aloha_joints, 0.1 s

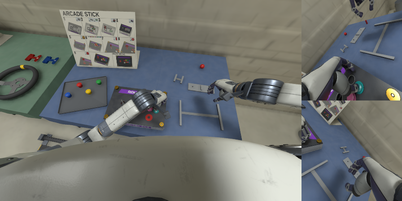R joints 6 102 -36 138 37 -38 65, 383 -337 163, 0 0 -100, 99 15 0, 32, tips 15 23 124, 24 70 125, 6 71 125, -10 40 66, -21 39 59. L joints 18 11 -55 120 10 -85 21, 380 -65 83, 0 0 -100, -75 66 0, 39, tips 15 -20 125, 23 -73 125, 6 -73 125, -10 -40 65, -22 -40 57. Torso joints 696. Base. Head -3 62. Camera 114 -3 648, 47 -2 -88, -5 -100 0
[0.315, 0.195, -0.967, 2.088, 0.172, -1.476, 0.372, 0.40, 0.015, -0.020, 0.125, 0.023, -0.073, 0.125, 0.006, -0.073, 0.125, -0.010, -0.040, 0.065, -0.022, -0.040, 0.057, 0.101, 1.773, -0.627, 2.407, 0.641, -0.656, 1.128, 0.34, 0.015, 0.023, 0.124, 0.024, 0.070, 0.125, 0.006, 0.071, 0.125, -0.010, 0.040, 0.066, -0.021, 0.039, 0.059, 0.696, 0.000, 0.000, 0.000, -0.050, 1.080]

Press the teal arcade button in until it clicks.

[0.305, 0.201, -0.971, 2.064, 0.165, -1.443, 0.370, 0.38, 0.015, -0.021, 0.125, 0.023, -0.073, 0.125, 0.006, -0.072, 0.125, -0.010, -0.041, 0.066, -0.022, -0.040, 0.058, 0.096, 1.766, -0.618, 2.399, 0.654, -0.658, 1.114, 0.33, 0.015, 0.023, 0.124, 0.024, 0.070, 0.125, 0.006, 0.070, 0.125, -0.010, 0.040, 0.066, -0.021, 0.039, 0.059, 0.696, 0.000, 0.000, 0.000, -0.051, 1.080]
